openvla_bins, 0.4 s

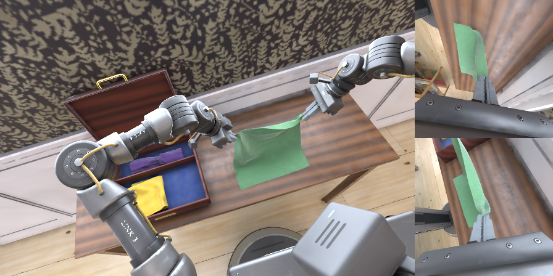R 349 -77 797, -38 57 73, -9 -81 58, 2. L 90 -2 789, 60 27 75, -26 -83 50, 2. Base. Camera 883, -15 -49 -86

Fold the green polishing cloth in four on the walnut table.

124 118 164 128 128 128 4 125 117 164 128 128 128 5 128 128 128
